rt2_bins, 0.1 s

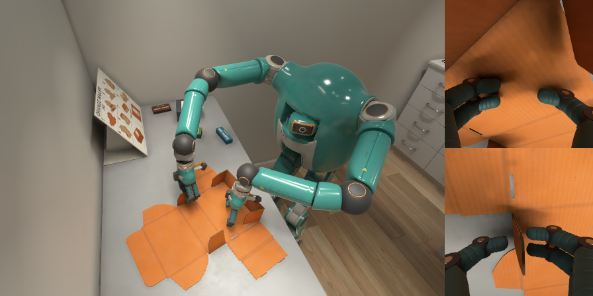R 619 -101 40, 10 9 -99, 9 99 10, 21, tips 0 -22 130, 12 17 131, -12 17 130. L 532 43 4, 15 -16 -98, 71 71 -1, 44, tips 0 31 130, 12 -29 129, -12 -30 130. Base. Camera 906 429 831, -48 -56 -68, -77 64 2

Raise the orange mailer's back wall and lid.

0 128 128 128 128 128 128 229 128 129 128 128 127 128 128 127 128 128 128 128 128 128 128 152 128 128 128 128 127 128 128 128 128 128 128 128
